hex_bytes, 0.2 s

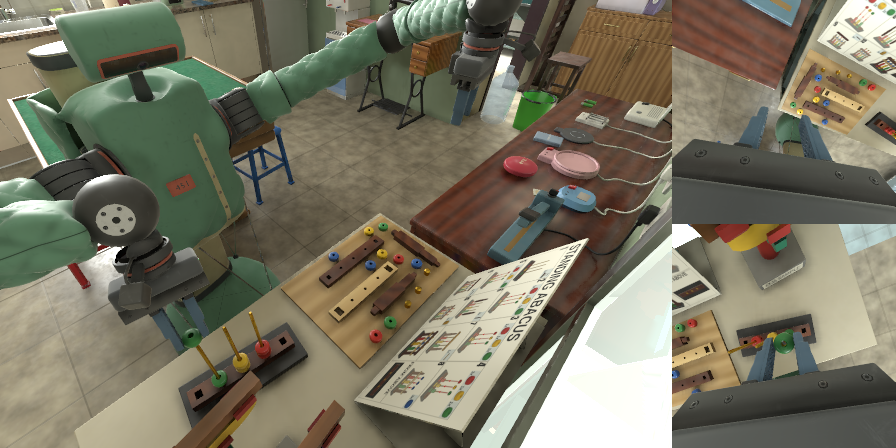R -220 457 229, 22 93 -30, -81 0 -58, 27. L 267 310 650, 0 100 0, -58 0 -81, 44. Camera 675, 0 70 71, 100 0 0

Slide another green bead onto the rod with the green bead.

7CA806897800800800FE57FE7FC800800800800999
